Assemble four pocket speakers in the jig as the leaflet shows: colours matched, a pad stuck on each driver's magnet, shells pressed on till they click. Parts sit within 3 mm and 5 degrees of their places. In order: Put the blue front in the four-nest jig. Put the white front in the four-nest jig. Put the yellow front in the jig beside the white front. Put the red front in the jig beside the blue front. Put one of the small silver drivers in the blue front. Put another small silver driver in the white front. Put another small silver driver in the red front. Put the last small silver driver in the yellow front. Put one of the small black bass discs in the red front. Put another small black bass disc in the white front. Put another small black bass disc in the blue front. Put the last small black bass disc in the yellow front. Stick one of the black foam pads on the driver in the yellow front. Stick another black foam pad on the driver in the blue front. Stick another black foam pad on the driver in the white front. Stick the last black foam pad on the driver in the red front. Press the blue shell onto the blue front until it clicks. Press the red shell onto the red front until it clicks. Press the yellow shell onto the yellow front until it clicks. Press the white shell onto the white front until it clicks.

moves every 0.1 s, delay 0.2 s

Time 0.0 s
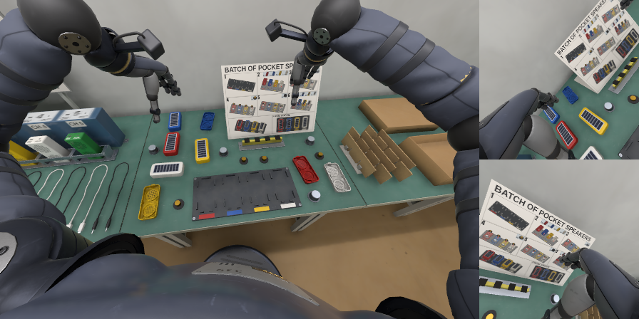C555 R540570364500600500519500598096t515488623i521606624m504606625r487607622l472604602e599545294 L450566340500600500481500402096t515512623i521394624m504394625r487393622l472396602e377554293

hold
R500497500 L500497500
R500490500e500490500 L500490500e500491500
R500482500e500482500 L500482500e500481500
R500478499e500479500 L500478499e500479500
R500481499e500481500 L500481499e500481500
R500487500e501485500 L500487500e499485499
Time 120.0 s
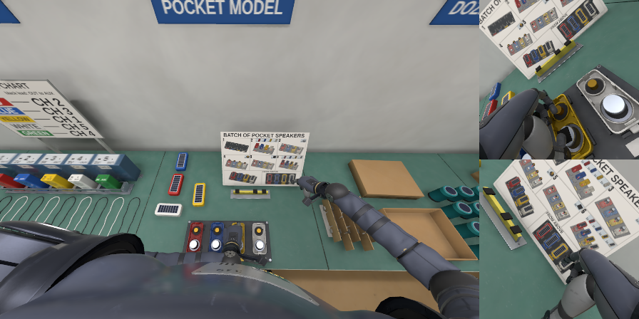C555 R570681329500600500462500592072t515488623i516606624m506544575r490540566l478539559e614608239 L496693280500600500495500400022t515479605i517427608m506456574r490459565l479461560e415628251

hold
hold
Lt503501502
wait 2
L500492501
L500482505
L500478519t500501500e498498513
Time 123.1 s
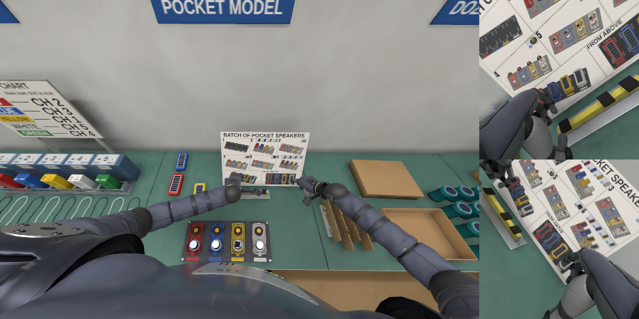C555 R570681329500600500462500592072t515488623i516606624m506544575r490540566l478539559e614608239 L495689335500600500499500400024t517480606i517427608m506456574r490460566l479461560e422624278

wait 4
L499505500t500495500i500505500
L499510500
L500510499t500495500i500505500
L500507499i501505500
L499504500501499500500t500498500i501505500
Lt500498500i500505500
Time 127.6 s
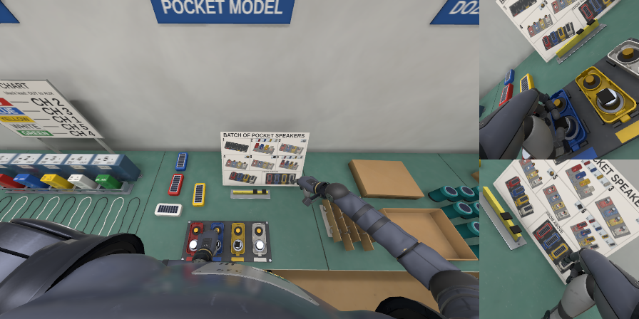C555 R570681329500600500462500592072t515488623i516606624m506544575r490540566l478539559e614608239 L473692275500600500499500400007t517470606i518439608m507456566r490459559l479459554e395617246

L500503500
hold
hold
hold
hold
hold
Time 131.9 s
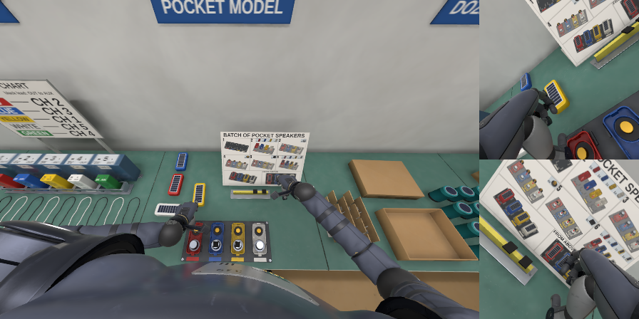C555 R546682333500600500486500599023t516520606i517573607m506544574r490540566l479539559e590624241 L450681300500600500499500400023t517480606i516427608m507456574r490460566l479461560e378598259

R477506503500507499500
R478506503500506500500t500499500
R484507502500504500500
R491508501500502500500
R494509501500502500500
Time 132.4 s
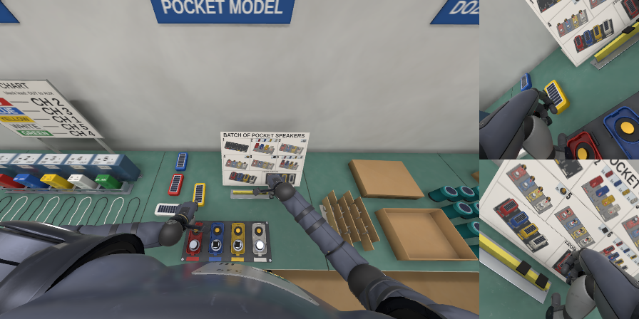C555 R534685335500600500498500600023t517520606i517573607m506544574r490540567l479539560e577629243 L450681300500600500499500400023t517480606i516427608m507456574r490460566l479461560e378598259

R495509501
R496506501
R499502500
hold
hold
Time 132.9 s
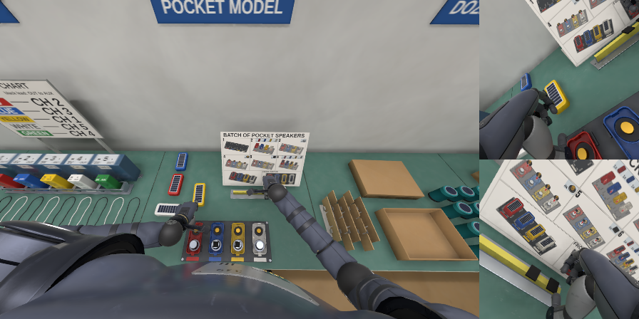C555 R531689335500600500500500600023t516520606i517573607m506544574r490540567l479539560e574629244 L450681300500600500499500400023t517480606i516427608m507456574r490460566l479461560e378598259

hold
hold
R501505499t501505500i501496501
R501510499
R501510499i500495500
R500508500t500502500i500495500
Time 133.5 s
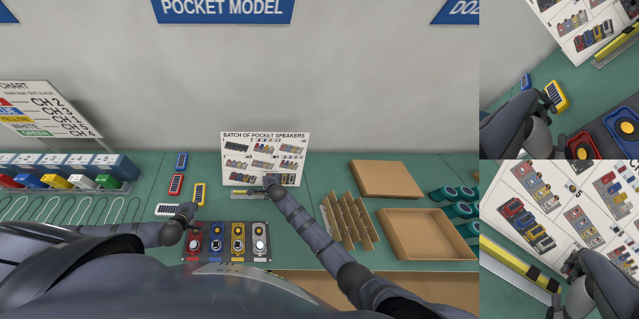C555 R531691335500600500500500600020t517522606i517571608m506544574r490540567l479539560e574630243 L450681300500600500499500400023t517480606i516427608m507456574r490460566l479461560e378598259

Rt500502500i500495500
Ri501495500
R500500500t500503500i500495500
Rt500503500i500495500
Rt500504500i500495500
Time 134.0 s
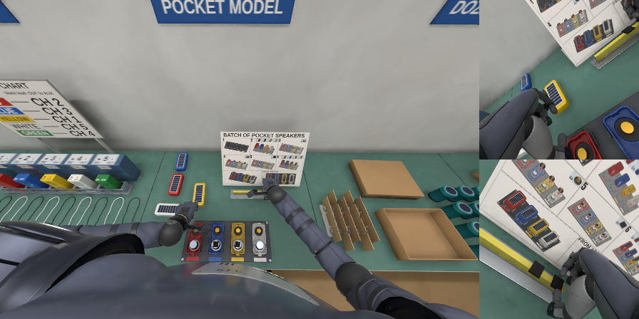C555 R531693335500600500500500600013t517526606i518565608m506544574r490540567l479539560e573630243 L450681300500600500499500400023t517480606i516427608m507456574r490460566l479461560e378598259

Rt500502500i500500499
Rt500501499i500498498m500500499r500500499l500500499
Rt501502499i501497498m500500497r500500497l501500497
R500498500t501502499i501495499
R500495499m500500497r500500497l501500497
R500488498m500500497r500500497l500500497e506499499
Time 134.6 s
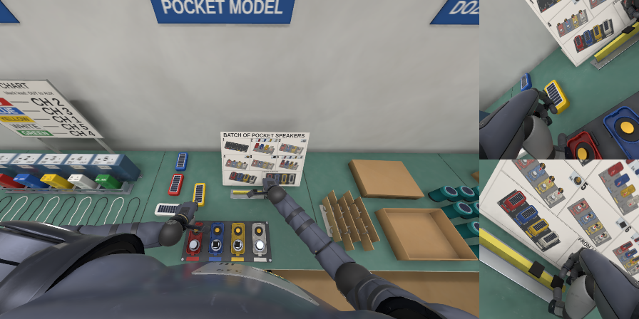C555 R531693335500600500500500600009t517529607i518562608m506544572r490540565l479539558e573630243 L450681300500600500499500400023t517480606i516427608m507456574r490460566l479461560e378598259

R499483493t499502498m500500497r500500497e508499495
R496483477m500500497l500501498e508501482
R493488460e508503468
R492494450m500500498r500501499l500501499e507503461
R492498447500501500500e506501458
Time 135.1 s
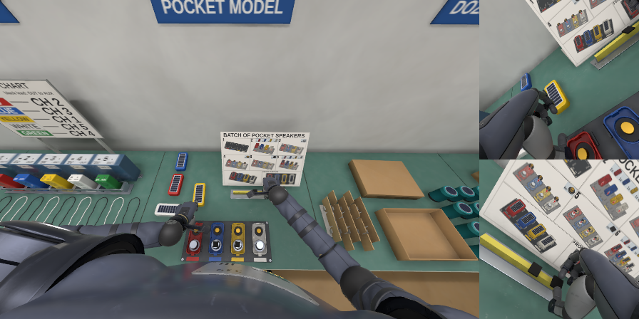C555 R530686328500600500500500600008t517530606i518561608m506544568r490540561l479540554e577630235 L450681300500600500499500400023t517480606i516427608m507456574r490460566l479461560e378598259

R491500446e505499457
R491501447t500502499r499501499e504497458
R491501447e504495459
R491501447
R491502448
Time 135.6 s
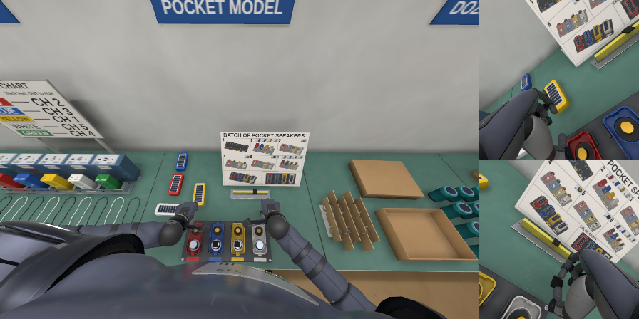C555 R525685300500600500501500600007t517530607i518561608m506544566r490541559l479540554e580629213 L450681300500600500499500400023t517480606i516427608m507456574r490460566l479461560e378598259

R492505452
R494510464
R496513477
R498510490
R500504497
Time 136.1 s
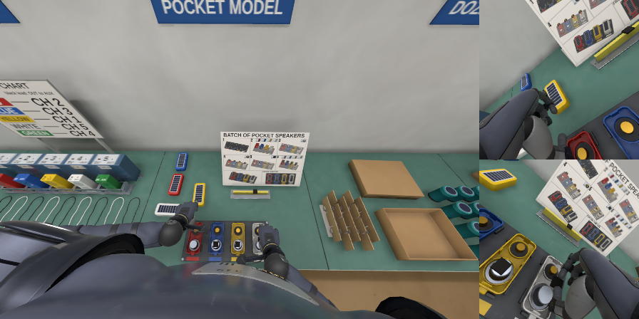C555 R521688276500600500501500600007t517530607i518561608m506544566r490541559l478540554e580625196 L450681300500600500499500400023t517480606i516427608m507456574r490460566l479461560e378598259

hold
hold
R500504500500499500500
R501507499500498500500
R501508499e504500504
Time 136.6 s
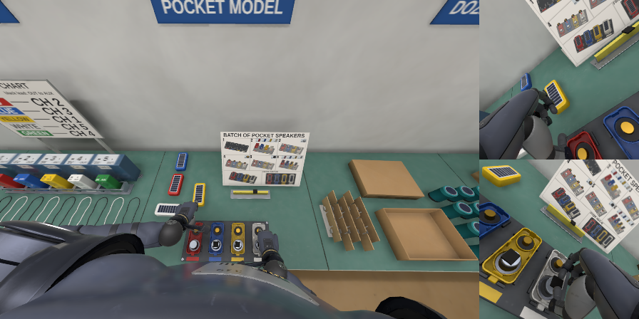C555 R521691274500600500500500600007t517530607i518561608m506544566r490541559l478540554e580625196 L450681300500600500499500400023t517480606i516427608m507456574r490460566l479461560e378598259

R501506500
R500504500
R500503500
hold
hold
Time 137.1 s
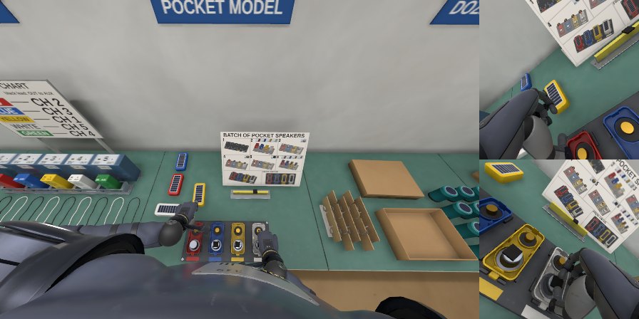C555 R521693274500600500499500600007t517530606i518561608m506544566r490541559l478540554e580625197 L450681300500600500499500400023t517480606i516427608m507456574r490460566l479461560e378598259

hold
R500502500500499500500t500501499i500498499
Rt500500501i500500501
R500501499t500498500i500502500
R500500500t500497500i500503500
R500497501500501500500t500495501i500504500
R500494503t499492500i499509500m500500502r500500502l500500501
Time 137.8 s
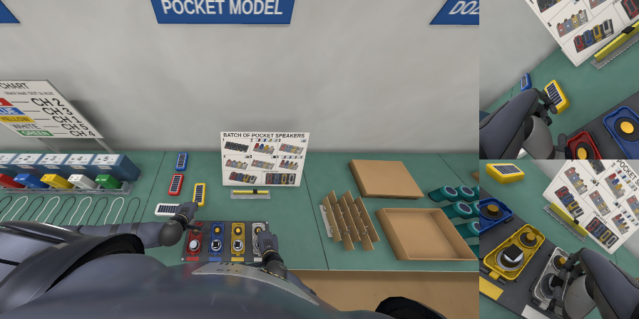C555 R521693274500600500498500600008t517530606i518562608m506544566r490541559l478540554e581625197 L450681300500600500499500400023t517480606i516427608m507456574r490460566l479461560e378598259

R500494508t499492501i498510499m500500505r500500503l501499503
R500497513t499495500m500500506r500500503l501498503
R500500512t500498500m500500505r500500503l501498503
R500502508m500500503l500500502
R500504504r500500502l500500502
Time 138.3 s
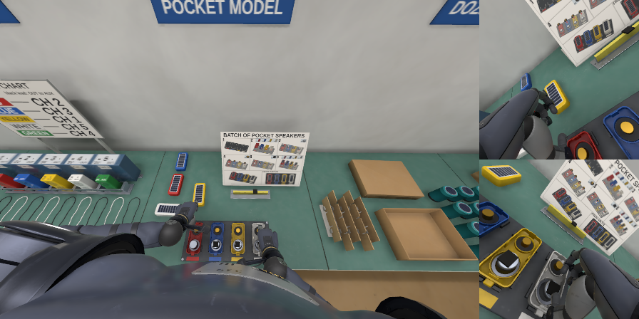C555 R521692278500600500499500600024t516520607i516573607m506544572r490541562l479539556e580626200 L450681300500600500499500400023t517480606i516427608m507456574r490460566l479461560e378598259

R500506501m500500501r500500502
Rl500500501
Rr500499501
Rr500499501
hold
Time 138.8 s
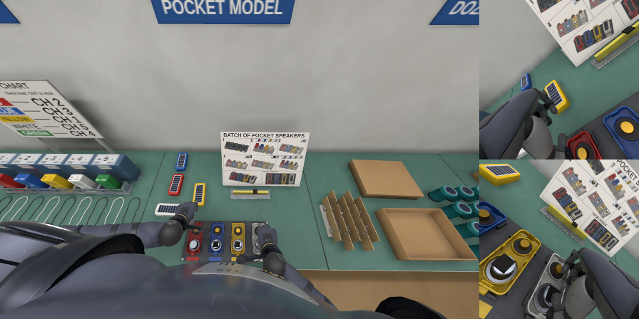C555 R521693280500600500499500600023t516521606i516574607m506544574r490541565l478539559e579627201 L450681300500600500499500400023t517480606i516427608m507456574r490460566l479461560e378598259

R500501500 L502500501
R501491500 L510500505
R503480500500498500500 L520501511
R511475501500492500500 L533501518
R519476502500486500500 L542501522
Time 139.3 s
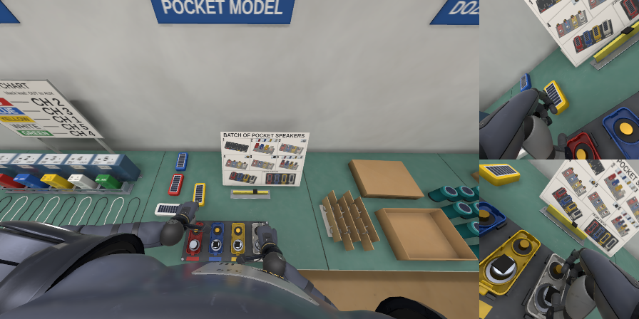C555 R522690279500600500499500600024t516520607i516574607m506544574r490540566l478539559e581626200 L453681301500600500499500400023t517480606i516427608m507456574r490460566l479461560e381602260

R523483503500483500500e546483517 L547501524e538532516
R524490504500482500500 L548501524e541529519
R524493504500481500500 L547501524e543526519
R524494503500481500500 L546502524e545522518
R524494502500481500500 L546502524e546518518
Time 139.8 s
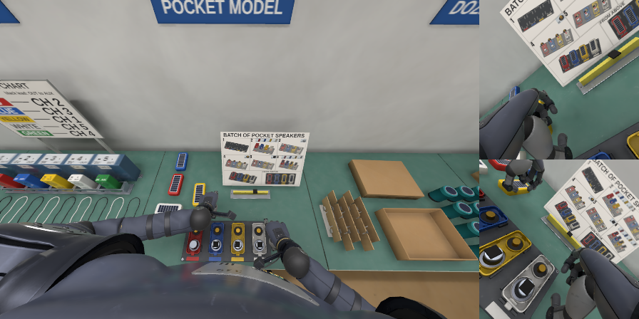C555 R532681281500600500471500596024t516520607i516574607m506544574r490540566l478539559e603617208 L476682313500600500499500400023t517480606i516427608m507456574r490460566l479461560e401618268

R524494502499481501500 L547501524e547515518
R525494503499482501500 L547501525e548511518
R525494504500482500500 L547502525e548507518
R524494503500482500500 L545505523e548504516
R524494502499482500500 L541508521e545502513
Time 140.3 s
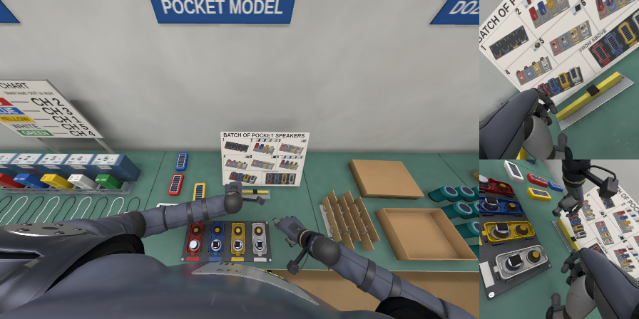C555 R545677282500600500440500580024t517520607i516574607m506544574r490540566l478539559e622600219 L501683327500600500499500400023t517480606i516427608m507456574r490460566l479461560e427625279

R523493502499482500500 L529512515e534500508
R522494503500483501500 L517515509e522500503
R518495503500486501500 L506511503e510501500
R513496502500490500500 Le502501500
L499500499
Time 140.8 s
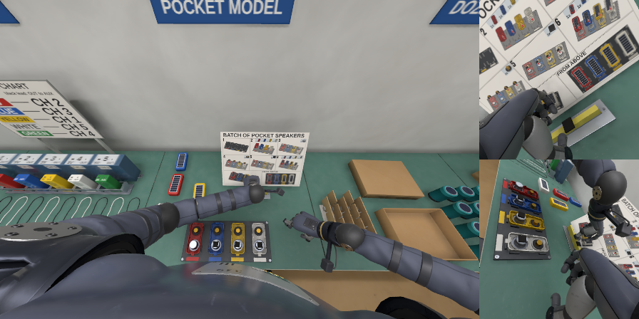C555 R556674284500600500419500558024t517520607i516574607m506544574r490540566l478539559e630586227 L517688335500600500499500400023t517480606i516427608m507456574r490460566l479461560e442625282

R501500499499498500500 L499499500500499500500
L500500500
R500500500500500500500
L500500500
hold
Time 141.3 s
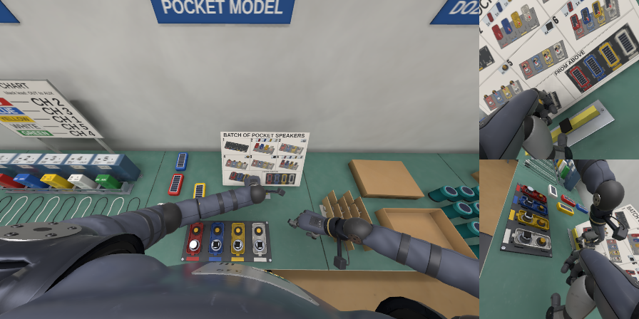C555 R560673284500600500414500550024t517520607i516574607m506544574r490540566l478539559e632582230 L518689335500600500500500400023t517480606i516427608m507456574r490460566l479461560e443625283

R500500500 Lt500496500i501505500
L499505500t500495500
L500510500i501505500
L500510499500501500500t500497500i500505500
L500507499i500505500
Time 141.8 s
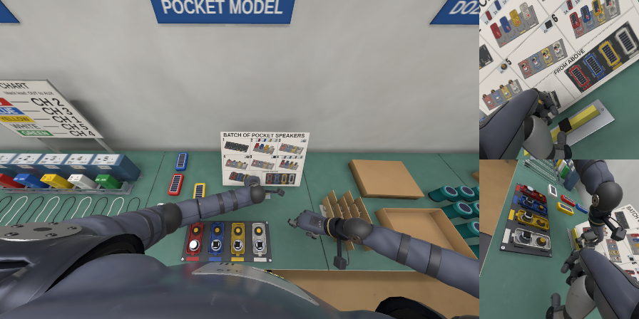C555 R560673284500600500414500551024t517520607i516574607m506544574r490540566l478539559e632582230 L518690335500600500500500400017t517476607i517431608m507456574r490460566l479461560e443625282

L499504500t500498500i500505500
Lt501498500i501505500
Lt501497500i501505500
L500500500t501496500i501505500
Lt500500499i500501499
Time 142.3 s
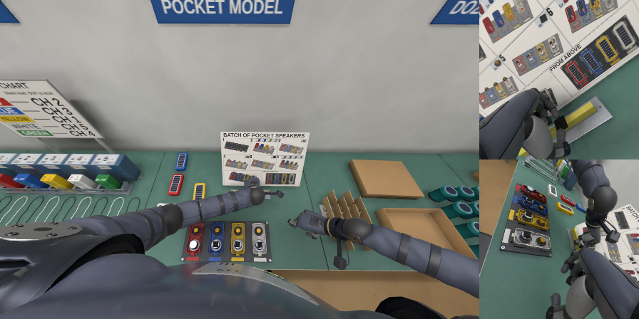C555 R560673284500600500414500551024t517520607i516574607m506544574r490540566l478539559e632582230 L518693335500600500499500400010t517472607i518438608m507456574r490460566l479461560e444626282

Lt500498499i500503498m500500498r500500499l500500499
Lt500498498m500500497r500500497l500500497
Lt500497499i501504498m500500497
L500498500m500500497r500500497
L500495500m500500497r500500497l501500498
L498489499m500500497l501499498
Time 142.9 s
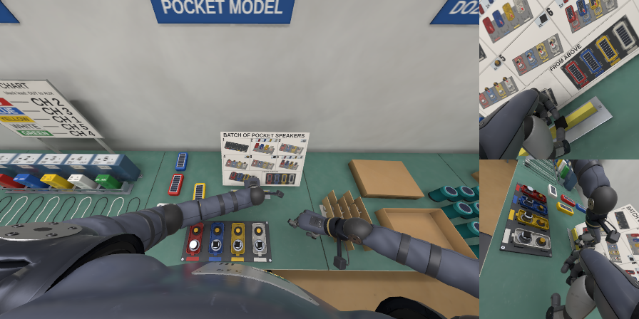C555 R560673284500600500414500551024t517520607i516574607m506544574r490540566l478539559e632582230 L518693335500600500499500400008t518471606i518439608m507456571r490460563l479461557e444626282

L495483496m500500497r500499498l500499498
L484484486
L471488476e465501489
L463493469r500499499l500500499e458500484
L461498466e457499481
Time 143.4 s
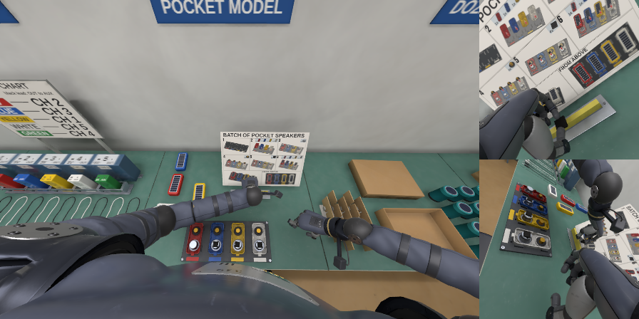C555 R560673284500600500414500551024t517520607i516574607m506544574r490540566l478539559e631582230 L511686329500600500499500400007t518470606i518439608m507456567r490459560l478460555e434626279

L461501465500500500500e458497479
L461501466e459494479
L461500466e460491479
L461500466e461488479
L461501466e462485479
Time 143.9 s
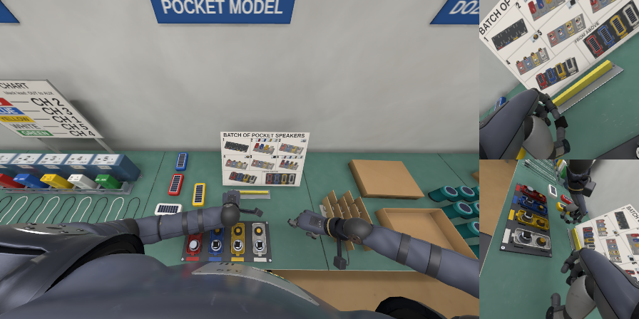C555 R560673284500600500414500550024t517520607i516574607m506544574r490540566l478539559e632582230 L492685313500600501499501400007t518470606i518439608m507456567r490459559l478460554e416625270

L461501466e463482480
L461500466e465480481
L461500466e466477482
L461501466e468475483
L461501467e471473485
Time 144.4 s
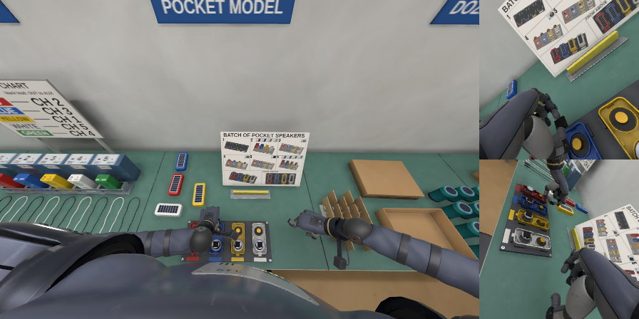C555 R560673284500600500414500550024t517520607i516574607m506544574r490540566l478539559e632582230 L469685292500600500499500400007t518470606i518439608m507456567r490459559l478460554e391613257

L462503468e474474487
L465505470e479477489
L475510477e488485492
L484513486
L493509493
